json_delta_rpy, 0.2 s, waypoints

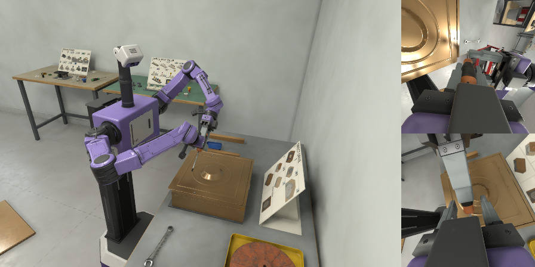R 471 -7 297, 0 71 -71, 100 0 0, 55. L 470 21 314, 3 -71 -70, 0 -70 71, 30. Base. Camera 900 -983 941, -35 81 -47, 91 42 3

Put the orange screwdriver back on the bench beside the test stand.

{"right": {"position": {"x": -0.2, "y": 0.8, "z": -1.1}, "rotation": {"roll": 0.0, "pitch": -0.1, "yaw": 0.0}}, "left": {"position": {"x": -0.1, "y": 0.1, "z": 0.5}, "rotation": {"roll": -0.1, "pitch": 0.0, "yaw": 0.0}, "grip": 0.00}, "base": {"forward": 0.1, "left": 0.0, "turn_left": 0.0}}
